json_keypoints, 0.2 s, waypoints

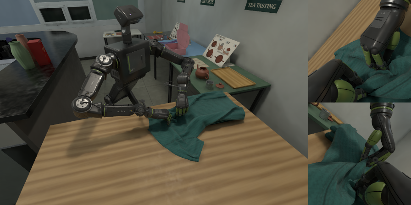R 456 -90 819, 24 31 -92, 56 73 39, 0, tips 15 54 121, 23 48 124, 4 53 125, -13 47 122, -28 49 109. L 493 -18 856, 1 0 -100, -58 81 0, 0, tips 15 -42 125, 22 -54 127, 5 -51 127, -13 -47 122, -28 -49 109. Base. Camera 841 -605 1488, -54 56 -63, 73 68 -3
{"right": {"points": [427.7, -127.3, 929.8, 450.7, -97.6, 815.4, 461.8, -82.9, 823.2], "thumb": [14.6, 54.3, 120.7], "index": [23.1, 48.0, 124.2], "middle": [4.3, 52.5, 124.7], "ring": [-12.6, 47.0, 121.9], "little": [-28.0, 49.0, 109.4]}, "left": {"points": [492.5, -17.9, 976.2, 487.4, -9.6, 856.2, 499.0, -25.9, 856.3], "thumb": [14.6, -41.5, 125.3], "index": [22.0, -53.8, 126.6], "middle": [4.5, -50.7, 126.7], "ring": [-12.6, -46.7, 121.8], "little": [-27.8, -48.7, 109.3]}, "base": [0.0, 0.0, 0.000]}

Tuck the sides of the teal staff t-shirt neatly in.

{"right": {"points": [428.7, -127.2, 922.8, 451.6, -97.3, 808.4, 462.7, -82.7, 816.2], "thumb": [19.4, 76.8, 106.8], "index": [19.2, 35.0, 117.4], "middle": [4.5, 44.7, 121.0], "ring": [-12.6, 46.9, 121.8], "little": [-27.9, 48.9, 109.4]}, "left": {"points": [492.4, -18.3, 976.7, 487.1, -10.0, 856.7, 499.0, -26.3, 856.7], "thumb": [19.7, -78.7, 106.2], "index": [19.5, -32.0, 116.1], "middle": [5.5, -37.7, 120.0], "ring": [-12.6, -46.6, 121.8]}, "base": [0.2, 0.4, 0.000]}
